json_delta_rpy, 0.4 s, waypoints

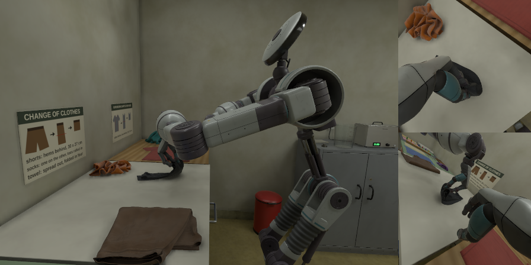R 550 -343 945, 24 25 -94, 67 65 34, 46, tips 22 25 153, 30 91 154, 6 91 154. L 618 -117 918, -55 12 -83, -81 18 56, 2, tips 21 -41 155, 31 -63 155, 7 -63 153. Base. Camera 429 1073 1291, 5 -99 -16, -100 -5 2

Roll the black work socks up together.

{"right": {"position": {"x": -0.1, "y": 0.5, "z": -0.1}, "thumb": {"thumb_x": 0.0, "thumb_y": 0.3, "thumb_z": -0.1}, "index": {"index_x": -0.3, "index_y": 0.8, "index_z": 0.1}, "middle": {"middle_x": 0.1, "middle_y": 0.3, "middle_z": -0.1}}, "left": {"position": {"x": 15.4, "y": -2.2, "z": -1.9}, "rotation": {"roll": 2.8, "pitch": 12.3, "yaw": 4.0}, "grip": 0.00, "thumb": {"thumb_x": 5.3, "thumb_y": -42.5, "thumb_z": -18.7}, "index": {"index_x": -2.9, "index_y": 26.6, "index_z": -13.0}, "middle": {"middle_x": 0.0, "middle_y": 10.4, "middle_z": -5.8}}, "base": {"forward": 0.0, "left": 0.1, "turn_left": 0.0}}
